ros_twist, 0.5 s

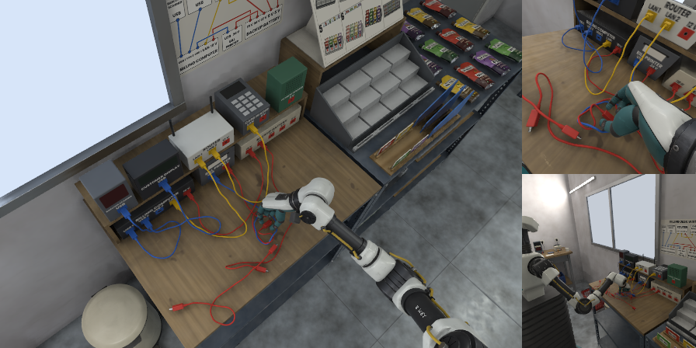R 537 -341 861, -2 35 -94, 100 6 0, 12, tips 15 28 125, 15 66 126, 6 43 71, -10 41 64, -22 39 58. Base. Camera 327 85 1967, 26 -44 -86, -82 -57 5

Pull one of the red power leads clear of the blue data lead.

twist: {linear: {x: -0.021, y: -0.026, z: 0.120}, angular: {x: 0.00, y: 0.00, z: 0.00}}
gripper: {position: 0.011}
thumb: {thumb_x: 0.000, thumb_y: 0.000, thumb_z: 0.000}
index: {index_x: 0.000, index_y: 0.000, index_z: 0.000}
middle: {middle_x: 0.000, middle_y: -0.001, middle_z: 0.004}
ring: {ring_x: 0.000, ring_y: -0.002, ring_z: 0.005}
little: {little_x: 0.002, little_y: -0.001, little_z: 0.004}
cmd_vel: {linear: {x: 0.000, y: 0.000}, angular: {z: 0.000}}
